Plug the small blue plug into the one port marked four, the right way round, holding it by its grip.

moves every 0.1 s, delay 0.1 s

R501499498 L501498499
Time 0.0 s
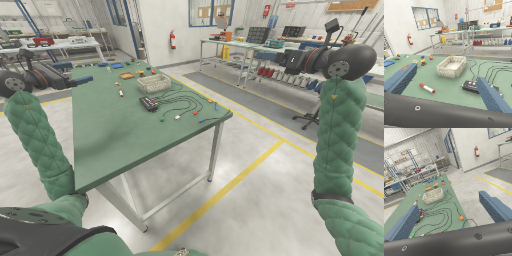C541 R570527384451507587587512548110e632635294 L375546402541507591584537460110e367655302

L502496497499500502500
L504493494497501506495
L507490491494502509500
L508487488492503512497
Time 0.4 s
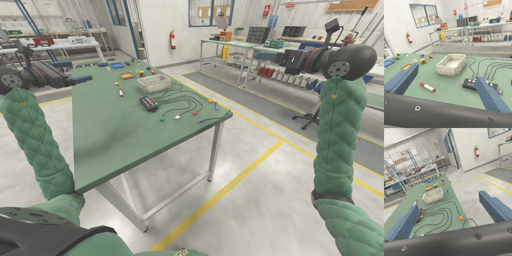C541 R570527384451507587587512548110e633635294 L377544401541514590581541457105e360650302

L509485486491503514500
L510484485491503515497
L511484485491503515500
L512484485490503515495
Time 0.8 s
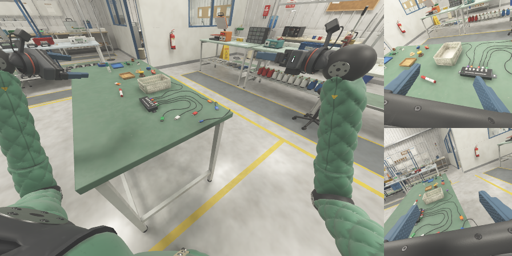C541 R570527384451507587587512548110e633635294 L381538395540535585568551448099e344634301

L513484485489503515500
L514484485488502514496
L514485484488501513500
L516486483488501514494
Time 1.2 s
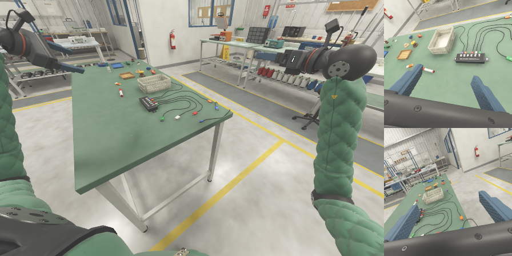C541 R570527384451507587587512548110e633635294 L386532389532556576556554437090e329610301

L520487482487500512500
L525488482485499508493
L531493483483497504500
L536498484483497502493e481424489
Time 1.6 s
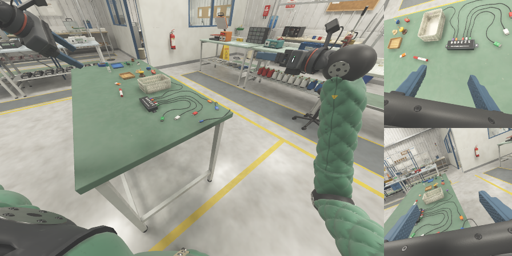C541 R570527384451507587587512548110e633635294 L396529382522575562550546427077e318580298

L538502486485497498500e486428486
L538506489487496495500e488431481
L538510491488496493495e491428476
L542513494489497491500e496426476
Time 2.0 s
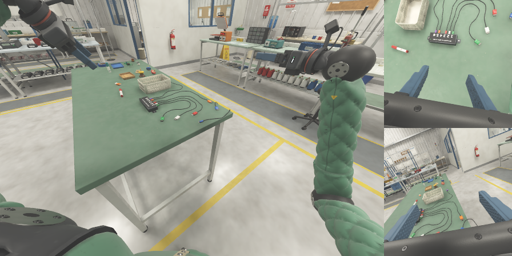C541 R570527384451507587587512548110e633635294 L412532378522586547556528422065e312550291

R501499499 L548517497490498488495
L551520499491498488500
L551522500492499489495
L550522502493500491500
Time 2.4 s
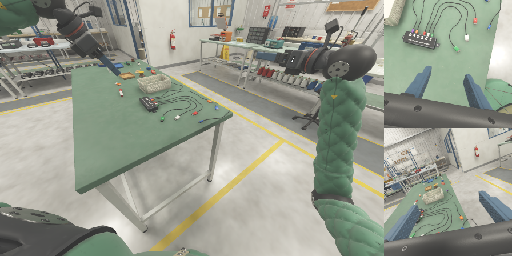C541 R570527384451507587587512548110e633635294 L433541377533588535562508422055e315521285

L549523503495501492496
L549524504496502493500
L549524505497502494496
L548524506497503496500
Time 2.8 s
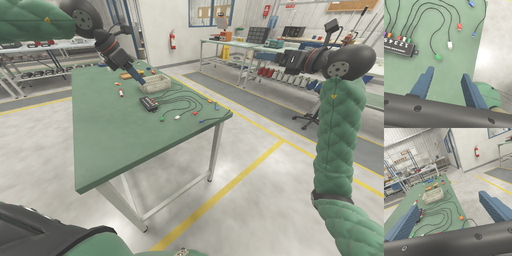C541 R570527384451507587587512548110e633635294 L453552379541587528561497421047e326500293

L547525506498503498496e537464539
L547525507499503500500e541467542
L546524507499504501496e545469543
L547525508499504501500
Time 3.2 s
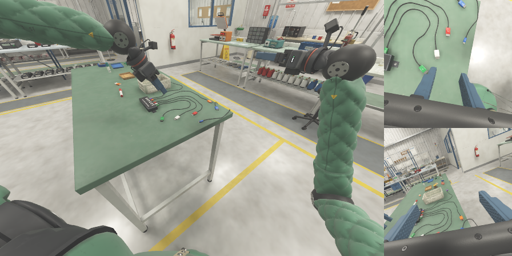C541 R569527384451507587587512548110e632635294 L472563382541588523557495418039e343484308

L547525508500504501497
L546525509501504503500
L545524509501504505496e555490548
L546525509501505506500e547510555
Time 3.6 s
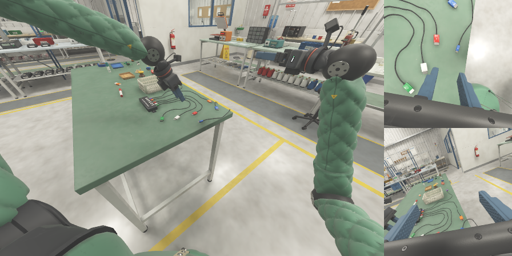C541 R569527384451507587587512548110e632635294 L491574386537591520553498415032e365474325

L544527509500505506500e540527558
L539529509500504506500e536534555
L533531508499503506500e539527546
L524533505498503505500e538518536
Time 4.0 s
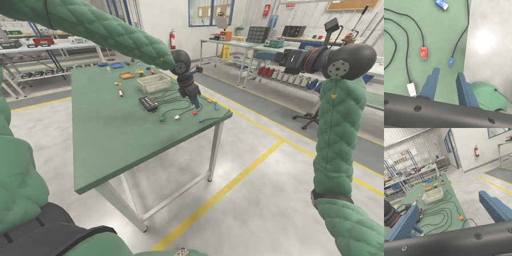C541 R569527384451507587587512548110e632634294 L507588390528594517548502412032e381483345

L516532502497503504497e532514528
L508526501497502503500e523514521
L504518501497501503500
L501509500
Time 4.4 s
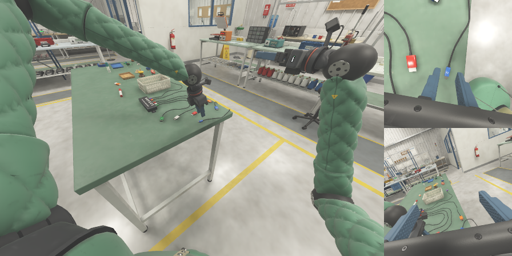C541 R569527384451507587587512548110e632634294 L512599391523597512545500411029e391487353

hold
hold
hold
hold
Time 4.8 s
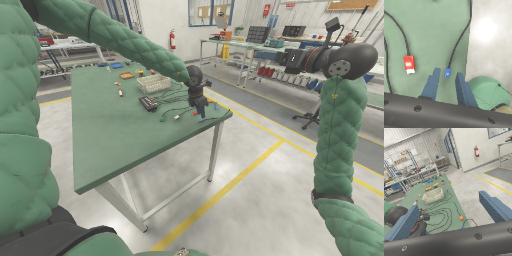C541 R569527384451507587587512548110e632634294 L512600391523597511545500411029e392487353

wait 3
L499498498
L499497498
hold
hold
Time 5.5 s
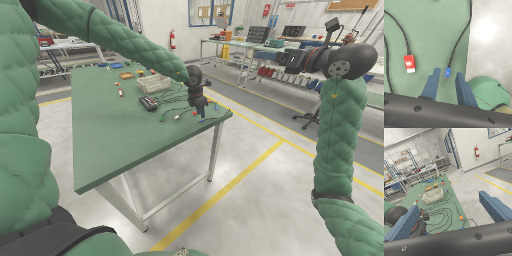C541 R569527384451507587587512548110e632634294 L512600391523597512545500411029e391487353

hold
L503507499
L505514500
L505515500500501499500
L504512500
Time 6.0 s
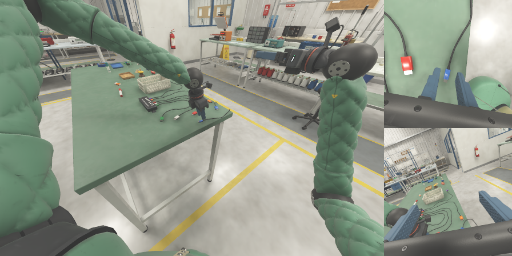C541 R569527384451507587587512548110e632635294 L513604391523597511545500411029e394489355

L503510500e506515512
L503508500e503518512
L501505500e502515509
Le503507505
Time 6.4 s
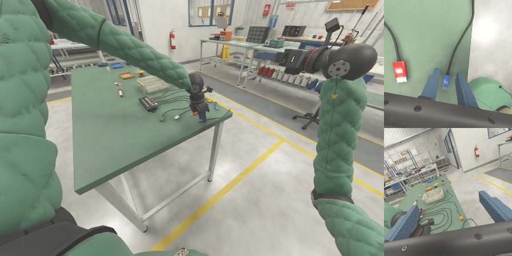C541 R569527384451507587587512548110e632635294 L514609391524596511544499410029e394493358

hold
L500498499501500500471
hold
hold
